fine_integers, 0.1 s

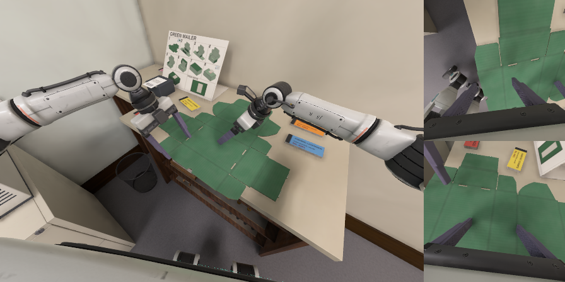R 595 0 19, 25 44 -86, 87 -49 0, 128. L 469 188 47, -1 -35 -94, 86 -48 17, 100. Base. Camera 147 11 447, 67 10 -74, 15 -99 0
59512,-30,1922,-24178,-14118,-6589,12789,46898,18833,4732,24535,13944,-2653,9999,0,0,0

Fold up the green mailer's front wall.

59435,-49,1270,-24207,-14223,-6499,12800,47202,18657,1719,24531,13946,-2694,9999,-29,0,0
